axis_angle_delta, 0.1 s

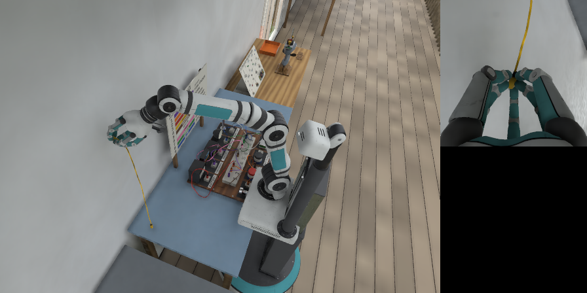R 615 337 1481, 66 40 -63, -4 87 50, 16, tips 0 -18 146, 16 -4 146, 6 8 144, -11 17 146, -16 -5 146. Base. Camera 70 810 2196, 21 -62 -76, -93 -37 4

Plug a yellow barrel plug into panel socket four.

position: -0.1 -1.7 -2.5; rotation: -0.54 0.84 -0.01 1.4; gripper: 0.1; thumb: 0.1 0.6 -0.3; index: -1.5 0.3 -0.8; middle: -0.3 -0.4 -0.2; ring: 0.7 -1.5 -0.9; little: 0.6 0.9 -0.4
base: 0.0 0.0 0.0
